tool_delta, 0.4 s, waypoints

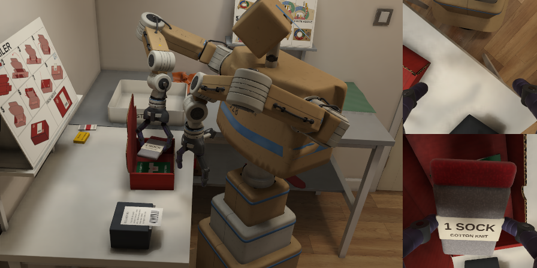R -130 773 1181, -6 97 -25, 96 -1 -27, 69, tips 0 -43 144, 0 43 144. L 11 754 1003, 0 100 0, 66 0 -75, 101, tips 0 59 146, 0 -59 147. Base. Camera 1680, 3 52 86, 100 -6 0

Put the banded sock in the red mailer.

R515497564499499493486t500515497i500478496 L500500500500500500499t500500500i500500500 B500500500
